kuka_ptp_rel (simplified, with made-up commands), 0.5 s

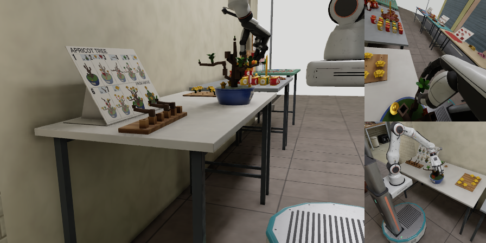R joints 18 13 119 -66 73 122, 458 -294 958, 16 -15 -98, -62 -78 2, 57, tips 22 27 177, 34 106 178, 8 104 178, -15 60 81, -32 58 73. Torso joints 526. Base. Camera 152 1264 945, 39 -90 -19, -92 -40 -2

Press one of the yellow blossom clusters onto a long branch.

GRIP(65.8)
SET_thumb({thumb_x 0.0, thumb_y -1.1, thumb_z 0.0})
SET_index({index_x -0.5, index_y 1.0, index_z 0.0})
SET_middle({middle_x 1.0, middle_y 1.9, middle_z 0.0})
SET_ring({ring_x 0.2, ring_y -0.7, ring_z 7.9})
SET_little({little_x 0.6, little_y -1.1, little_z 5.8})
